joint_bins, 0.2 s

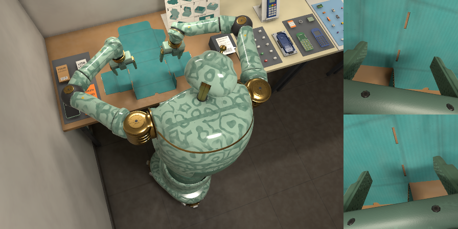R joints 106 19 -109 91 -103 77 -132, 505 -36 885, -1 14 -99, -1 -99 -14, 93. L joints 89 48 -87 101 116 -96 81, 505 212 884, -1 -14 -99, 0 -99 14, 96. Torso joints 276. Base. Camera -214 252 2046, 32 -15 -93, -32 -95 4

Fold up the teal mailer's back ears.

122 112 122 81 136 137 92 227 126 108 128 84 126 122 108 222 128 128 128 128
